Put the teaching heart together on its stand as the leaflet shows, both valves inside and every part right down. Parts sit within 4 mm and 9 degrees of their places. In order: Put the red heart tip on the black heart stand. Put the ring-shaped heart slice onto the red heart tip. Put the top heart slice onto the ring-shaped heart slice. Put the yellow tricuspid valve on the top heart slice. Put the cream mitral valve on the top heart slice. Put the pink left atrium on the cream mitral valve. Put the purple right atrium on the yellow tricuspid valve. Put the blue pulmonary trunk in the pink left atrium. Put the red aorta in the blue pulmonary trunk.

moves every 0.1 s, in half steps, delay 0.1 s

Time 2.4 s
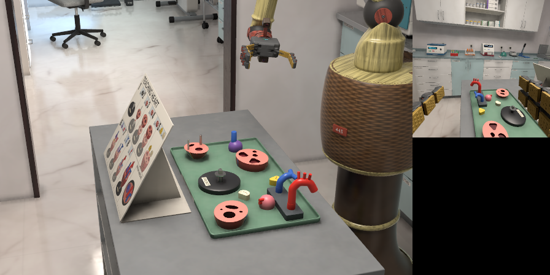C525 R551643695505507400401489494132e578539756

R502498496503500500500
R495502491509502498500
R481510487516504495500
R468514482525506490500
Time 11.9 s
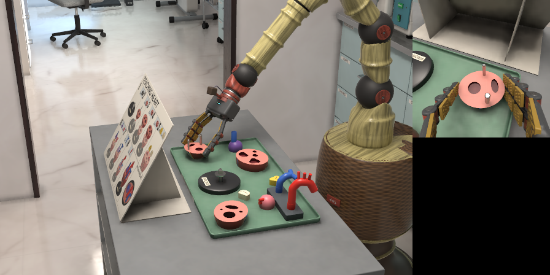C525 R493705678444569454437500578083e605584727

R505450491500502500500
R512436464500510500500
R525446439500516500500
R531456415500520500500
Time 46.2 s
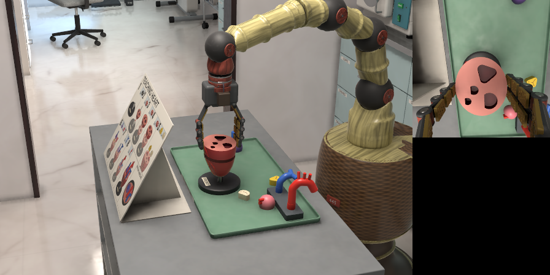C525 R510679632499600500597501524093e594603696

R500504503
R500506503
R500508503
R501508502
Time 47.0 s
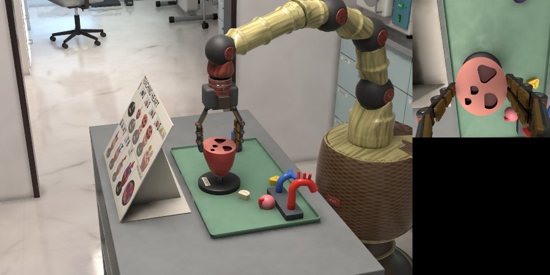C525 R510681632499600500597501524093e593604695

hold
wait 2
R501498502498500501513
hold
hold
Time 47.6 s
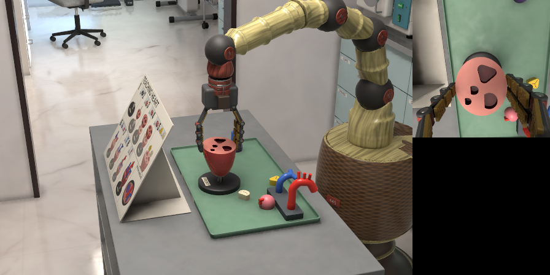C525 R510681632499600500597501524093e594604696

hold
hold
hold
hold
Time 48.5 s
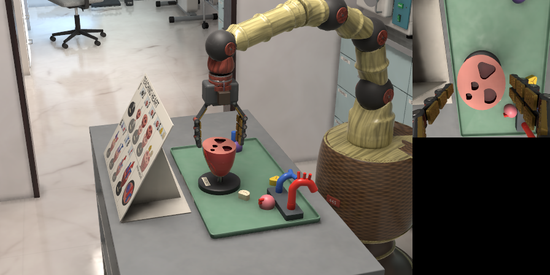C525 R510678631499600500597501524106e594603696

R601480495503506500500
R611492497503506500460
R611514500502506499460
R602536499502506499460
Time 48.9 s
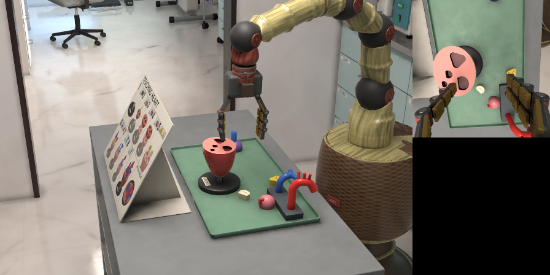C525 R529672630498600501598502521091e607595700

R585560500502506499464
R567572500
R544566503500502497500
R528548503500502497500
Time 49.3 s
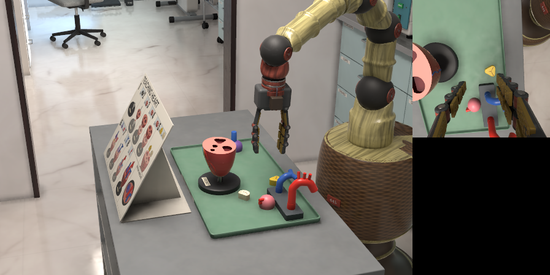C525 R546683629497600502599502517055e617593703

R514526504
R507510502
hold
hold
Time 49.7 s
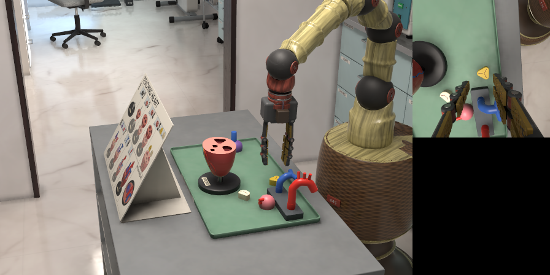C525 R550690629498600503599501516046e618594703

hold
R502524509500502500494
R504550515499502498500
R505562516
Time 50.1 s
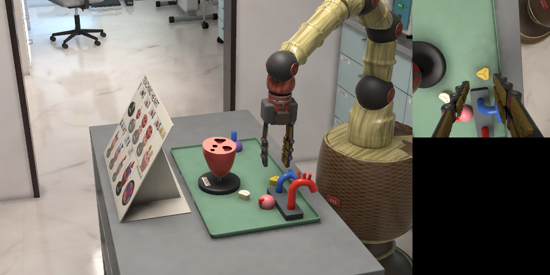C525 R550693630499600503599501515046e618594703

R502550512499502498500
R502542509500502500500
R501536507
R501518504
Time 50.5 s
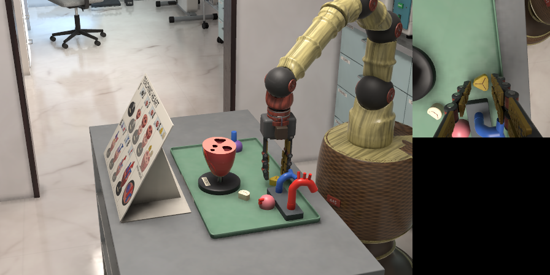C525 R551705632500600503599500514040e616597702

R500504503
hold
R501496502500500500481
hold
hold
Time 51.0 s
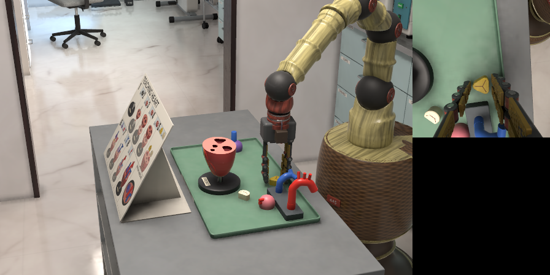C525 R551706632500600502599500514040e616597702

hold
hold
hold
hold
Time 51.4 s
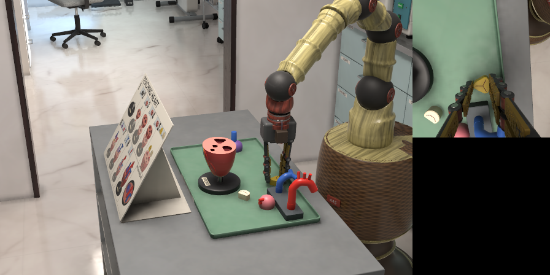C525 R551706632500600503599500514031e616597702

hold
hold
hold
R500472503
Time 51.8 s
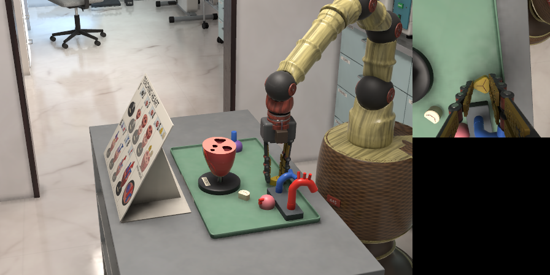C525 R551706632500600503599500514030e616597702

R498446504
R493418503500504500500
R487408506500508500500e499488506
R477398506500512500500e495490504
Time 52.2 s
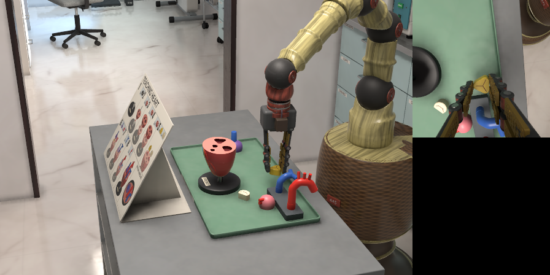C525 R550698632499600502599500514030e617595704

R471398508500516500500e491490502
R461400509500522500500e481494495
R449408510500528500500
R430426516500536500500
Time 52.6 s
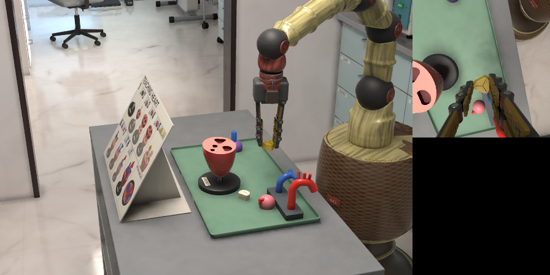C525 R543675633500600502600500500030e617592705

R416446520500546500500
R404474524500552500500
R398490524500556500500
R401500524501554502500
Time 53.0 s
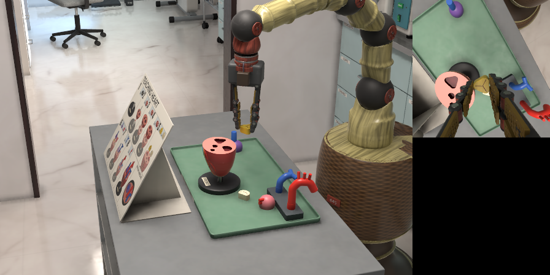C525 R526666636501600502595499469030e607594703

R410502522501550502500
R440512515500534503500
R470522511500518503500
R494524505500506503500
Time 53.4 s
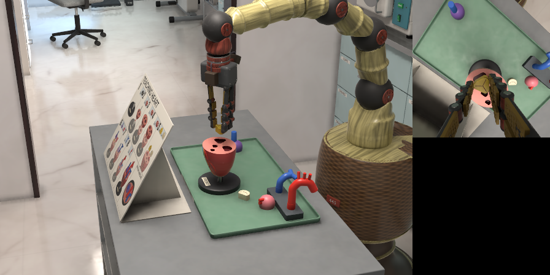C525 R510668639502600502582499442030e595600699

R500516503
R500508503
R500504503
hold
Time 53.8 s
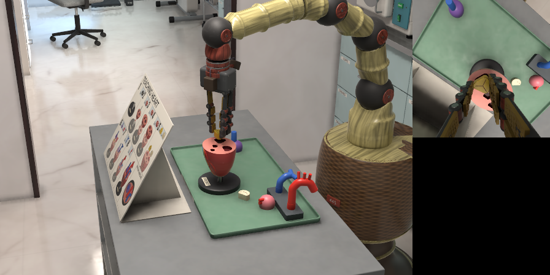C525 R510671639501600502581500441030e594600699

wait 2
R503500503
R504504502
R504508502
R503508500
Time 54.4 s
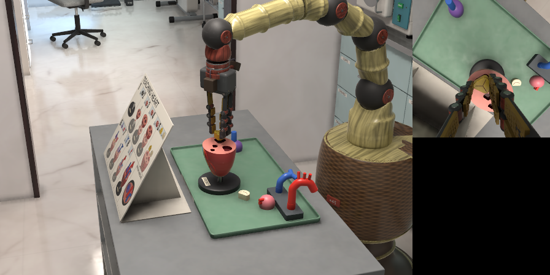C525 R510672640501600502581500441030e594600699

R501506502
R500504503
R500502503
R501504502
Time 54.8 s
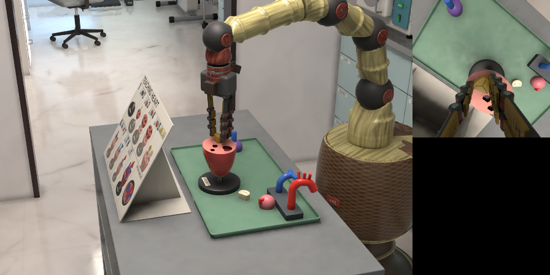C525 R510674639501600502581500441030e594601699

R501506502
R503508503
R501508504
R501506504
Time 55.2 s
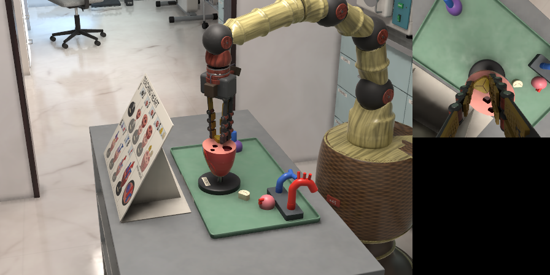C525 R510676639501600502581500441030e594601699

hold
hold
R501498502
hold
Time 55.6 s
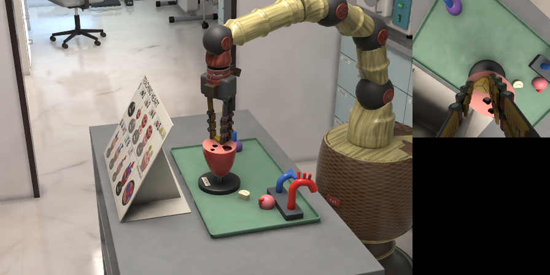C525 R510676640501600501581500441030e594601699

hold
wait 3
R501498502499500498510
R501498502499500498508
hold
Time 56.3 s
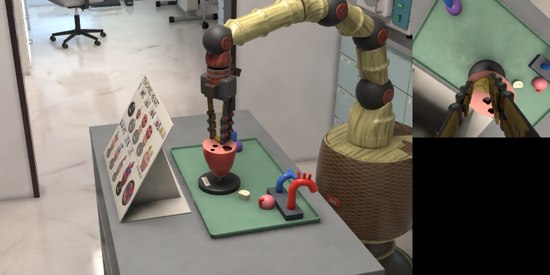C525 R510676639501600502581500441030e594601699

hold
hold
hold
hold
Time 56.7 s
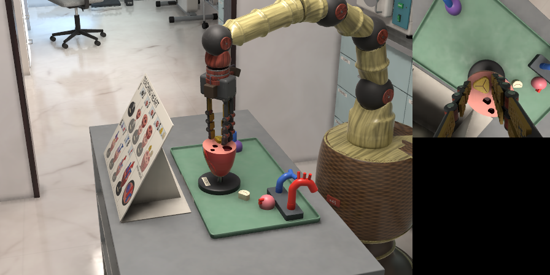C525 R510676639502600501581499441040e594601699

hold
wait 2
R501470502
R502446499501506502500
R510436484501532502500
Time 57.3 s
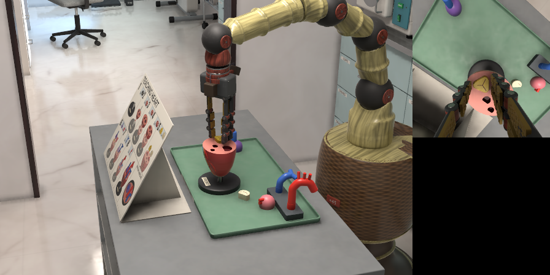C525 R510673639502600501581499441038e594601699

R522452470500558500500
R526468459500574500500
R527478457500578500500
R527488457500580500500
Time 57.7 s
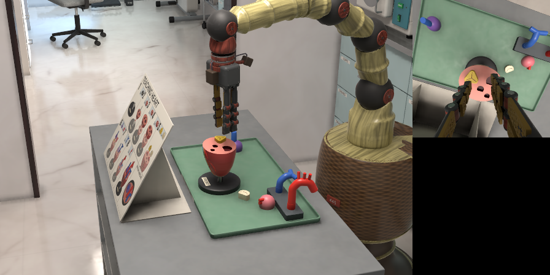C525 R514665633502600501551500414038e595600697

R530496458500580500500
R527506457500580500500
R528522459500578500500
R527548460500578500500
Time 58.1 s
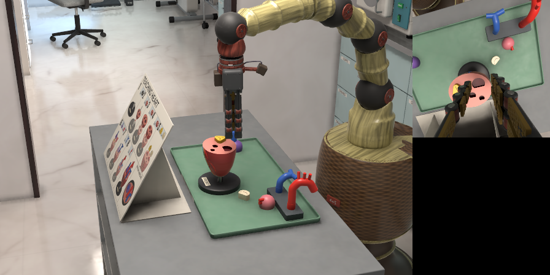C525 R519665625503600500505500400038e597600693

R525572461500574500500
R522588470497562500500
R516590479497546500500
R511572488497530500500
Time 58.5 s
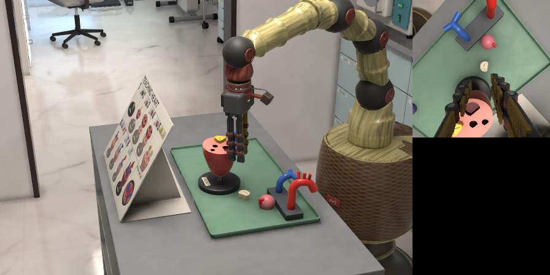C525 R524678616503600499456501410038e597603689

R506548492498518501500
R503526497498510501500
R503510500
R501500502
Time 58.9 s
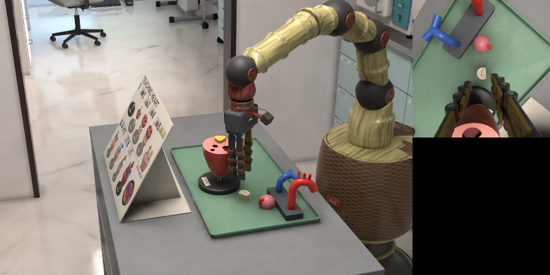C525 R525691614503600498442500419038e597605688

hold
hold
R506522501
R509546498499498498500
R512558498
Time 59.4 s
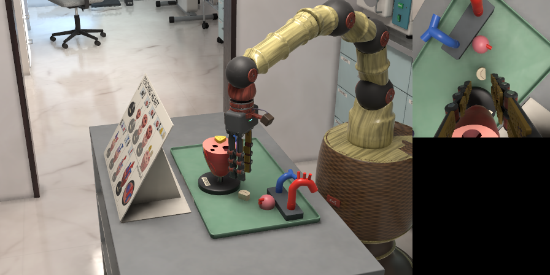C525 R526692614503600498442500419038e598605688

R506548498
R506540501
R504534502
R503520503
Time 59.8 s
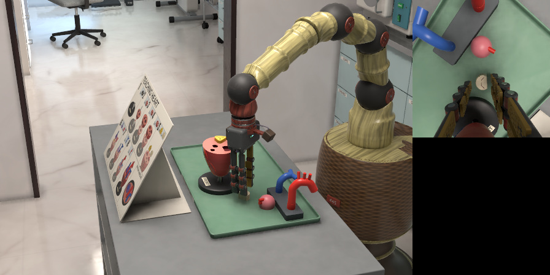C525 R527703613503600498442500418038e597608686

hold
hold
R500496503500500500477
Re496516495
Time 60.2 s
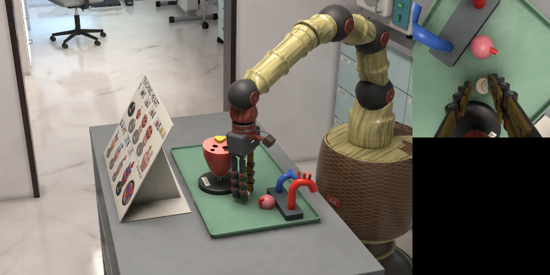C525 R527706613503600498442500418038e597609686

hold
hold
R503496503
hold
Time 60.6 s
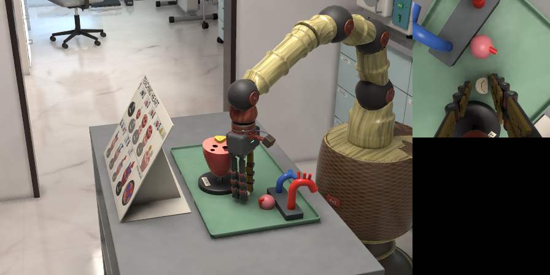C525 R527706613503600498442500418037e596610686

hold
hold
hold
hold
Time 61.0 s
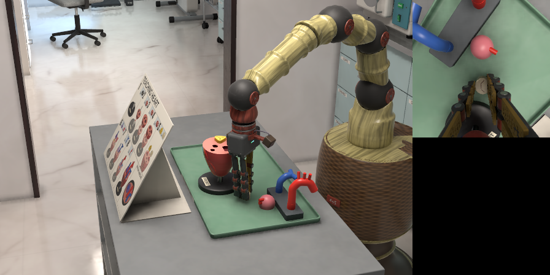C525 R527706613504600498442500418023e597610686

R500496503498500501490
hold
hold
hold
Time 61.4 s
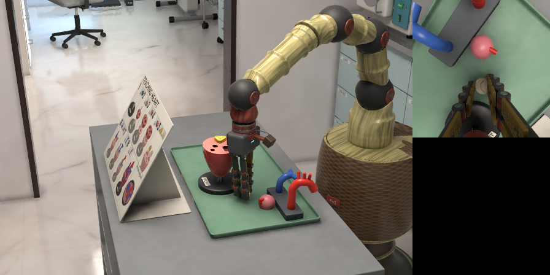C525 R527706613503600498442500418023e597609686

hold
hold
R501472502
R500446503
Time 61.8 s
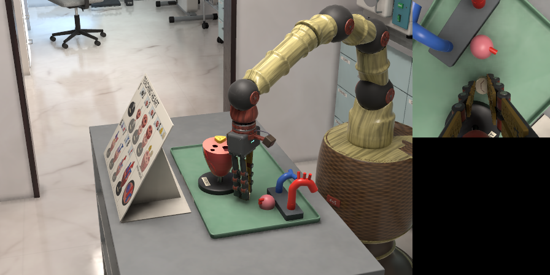C525 R527706613503600497442500418022e597609686

R498418504500504500500
R496408508500508500500
R492398509500512500500
R492396512502514499500
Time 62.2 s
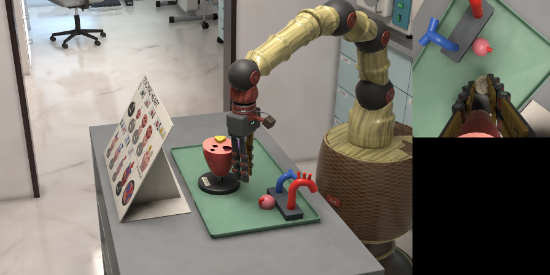C525 R527690613503600497440499420022e598605688

R488396517502522499500
R482402525500532500500
R472424536500548500500
R465450546500562500500
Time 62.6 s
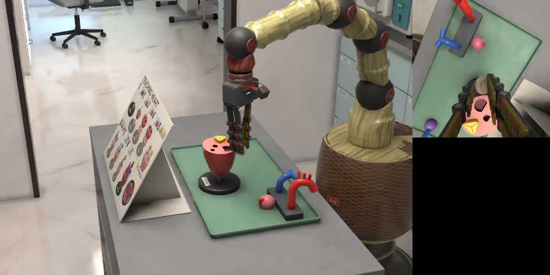C525 R524671617502600497426499432022e599601691

R462478549500566500500
R465492546500562500500
R477512532500542500500
R488522517500522500500
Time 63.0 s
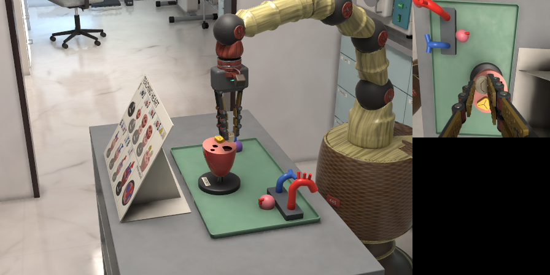C525 R517667626501600496405500470022e597599695

R498524507
R500514503501502502500
R501506504
R501504504
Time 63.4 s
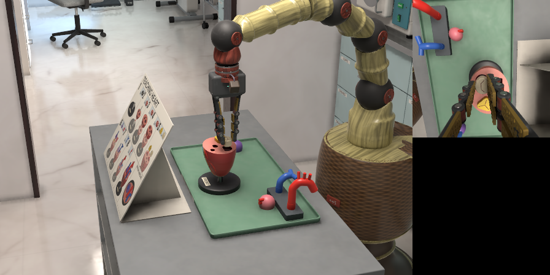C525 R516671626501600496403500476022e596599695

hold
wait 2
R501498502
R501502502
R501506502497502500500
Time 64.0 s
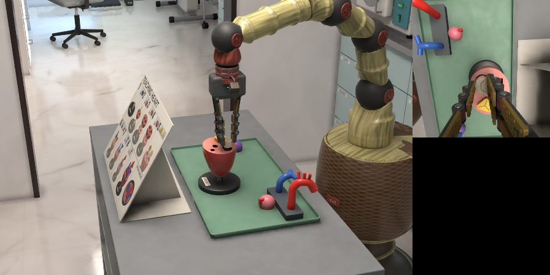C525 R516672627501600497403500476022e596600695

R503508503
R503504503
R501502504
R500502503
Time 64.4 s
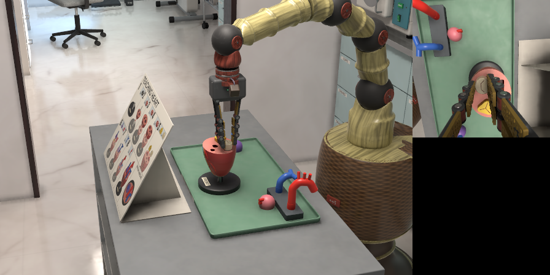C525 R516674626501600495403500476022e596600696

R500504503
R501506502
R501510502
R500498503
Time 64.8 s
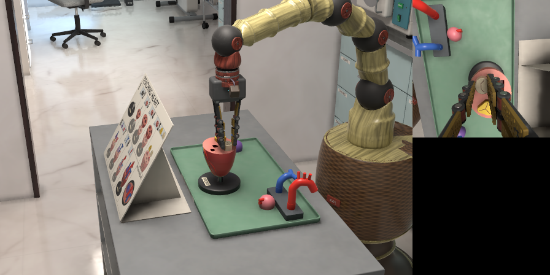C525 R516674626501600495403500476022e596600696

R500490503
hold
hold
hold
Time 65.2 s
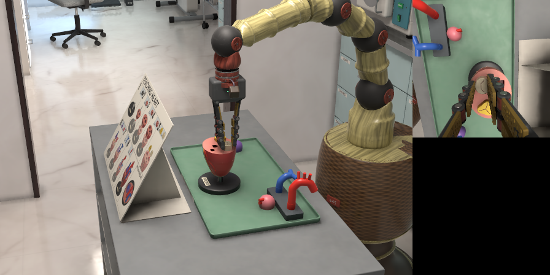C525 R516675626501600496403500476022e596600696

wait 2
R501498502
R501502502
R501504502
R501506502
